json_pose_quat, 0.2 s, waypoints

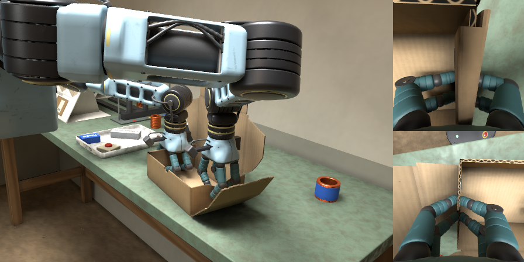R 456 -118 50, 2 -1 -100, 3 100 -1, 0, tips 19 -7 130, 19 7 125, -19 7 130, -19 -5 130. L 472 108 -2, 0 8 -100, 7 99 8, 3, tips 19 9 105, 19 -10 103, -19 -10 103, -19 9 103. Base. Camera -54 -715 454, 56 76 -32, 81 -58 4
{"right": {"position": [0.456, -0.118, 0.050], "rotation": [0.009, 0.015, 1.000, -0.003], "gripper": 0.000, "thumb": [0.019, -0.007, 0.130], "index": [0.019, 0.007, 0.125], "middle": [-0.019, 0.007, 0.130], "ring": [-0.019, -0.005, 0.130]}, "left": {"position": [0.472, 0.108, -0.002], "rotation": [0.000, 0.033, 0.999, 0.039], "gripper": 0.003, "thumb": [0.019, 0.009, 0.105], "index": [0.019, -0.010, 0.103], "middle": [-0.019, -0.010, 0.103], "ring": [-0.019, 0.009, 0.103]}, "base": [0.000, 0.000, 0.000]}

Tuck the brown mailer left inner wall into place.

{"right": {"position": [0.456, -0.118, 0.048], "rotation": [0.003, 0.014, 1.000, -0.002], "thumb": [0.019, 0.004, 0.126], "index": [0.019, -0.007, 0.117], "middle": [-0.019, -0.031, 0.099], "ring": [-0.019, 0.033, 0.097]}, "left": {"position": [0.472, 0.108, -0.005], "rotation": [-0.005, 0.035, 0.999, 0.042], "gripper": 0.000, "thumb": [0.019, 0.005, 0.103], "index": [0.019, -0.005, 0.101], "middle": [-0.019, -0.005, 0.101], "ring": [-0.019, 0.002, 0.101]}}
